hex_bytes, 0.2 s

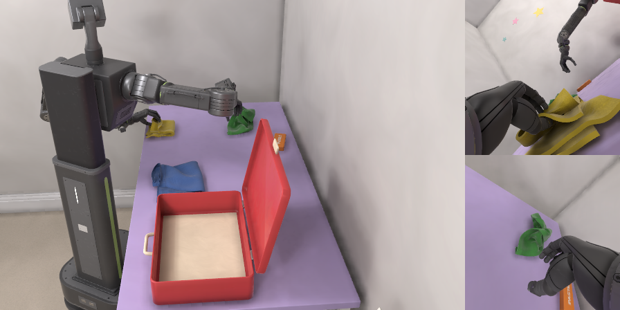R -6 950 1963, 0 100 0, 37 0 93, 45, tips 12 11 105, 18 68 106, 4 68 105, -11 68 102, -23 70 92. L -364 1052 2101, 83 56 6, -55 83 -5, 15, tips 12 -26 104, 17 -54 105, 4 -53 105, -10 -53 102, -23 -54 91. Base. Camera 1097, 0 51 86, 100 0 0

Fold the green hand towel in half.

8008008008008008007218008008008008008008008008008008008008008008008017F97F27A37FA808CEF8008008008008008008008008008008008008017E7803800800800
